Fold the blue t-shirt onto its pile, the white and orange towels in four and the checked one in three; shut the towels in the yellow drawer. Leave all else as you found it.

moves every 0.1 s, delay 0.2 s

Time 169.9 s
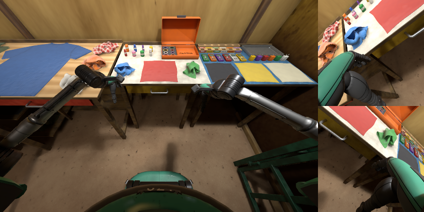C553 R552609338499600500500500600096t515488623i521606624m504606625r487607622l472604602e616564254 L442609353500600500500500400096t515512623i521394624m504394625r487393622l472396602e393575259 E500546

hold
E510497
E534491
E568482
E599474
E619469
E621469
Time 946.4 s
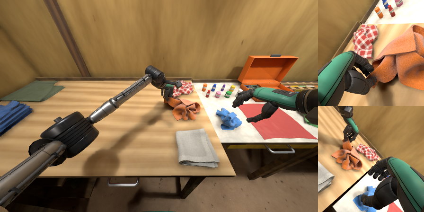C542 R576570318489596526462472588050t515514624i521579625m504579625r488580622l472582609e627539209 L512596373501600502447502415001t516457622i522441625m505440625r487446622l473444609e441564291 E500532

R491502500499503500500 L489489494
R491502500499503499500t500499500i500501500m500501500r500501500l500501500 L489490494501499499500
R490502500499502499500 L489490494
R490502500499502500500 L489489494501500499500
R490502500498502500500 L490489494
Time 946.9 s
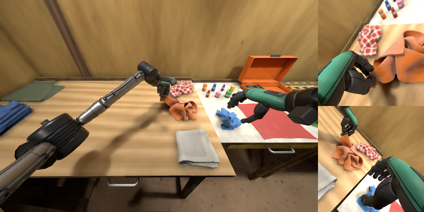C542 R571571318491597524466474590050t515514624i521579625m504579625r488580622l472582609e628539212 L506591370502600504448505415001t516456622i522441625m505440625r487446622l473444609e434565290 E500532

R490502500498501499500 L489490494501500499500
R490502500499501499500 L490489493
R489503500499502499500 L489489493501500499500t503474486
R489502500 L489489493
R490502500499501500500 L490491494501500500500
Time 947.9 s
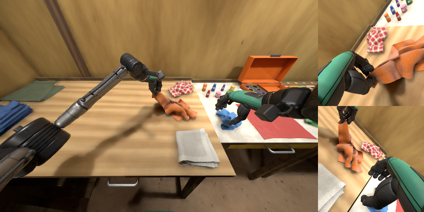C542 R561574318494598520470479593051t514514624i521580625m504580625r488581622l472583609e629537223 L496580364505600508448510415001t516456622i522441625m505440625r487446622l473444609e421566287 E500532

R500500500
hold
hold
hold
hold
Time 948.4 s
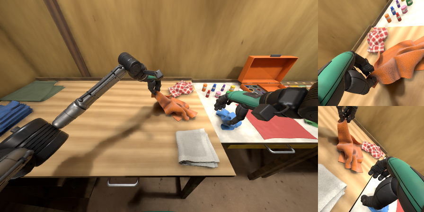C542 R560574319494598519471480594051t514514624i521580625m504580625r488581622l472583609e629537224 L495579364505599508448510415001t516456622i522441625m505440625r487446622l473444609e421566287 E500532

R500499499
hold
hold
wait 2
R499500500500499500500 L497500499
R497500501 L494501497500501500500
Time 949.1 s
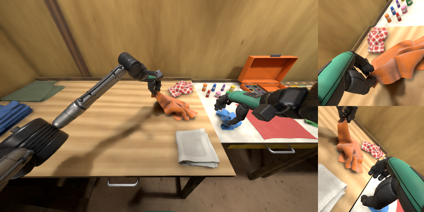C542 R560574318494598519471480594051t514514624i521580625m504580625r488581622l472583609e629537224 L495579364505599508448510415001t516456622i522441625m505440625r487446622l473444609e421566287 E500532

R493500503500497500500 L490501495e488499495
R490500505500496499500 L486502493500501500500
R489500505500495499500 L483502491500502500500
R488500506500495500500 L481503490
R487499506500495501500 L481503490499502500500
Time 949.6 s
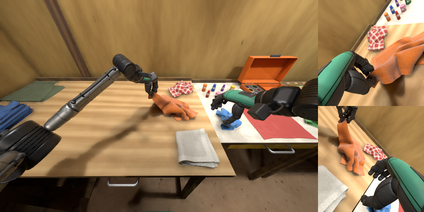C542 R557575320494598519466480592051t514514624i521580625m504580625r488581622l472583609e629537227 L490580361505599509447510416001t516456622i522441625m505440625r487446622l473444609e416566285 E500532

R487499506500495500500t501499500i500501500m500501500r500501500l500501500 L481503490
R488500507500495500500 L482503490500502500500
R487500507500494500500 L482502490500503500500
R486501507500495500500t500499500 L482502489500503500500
R487501508500496499500 L482501488500503500500
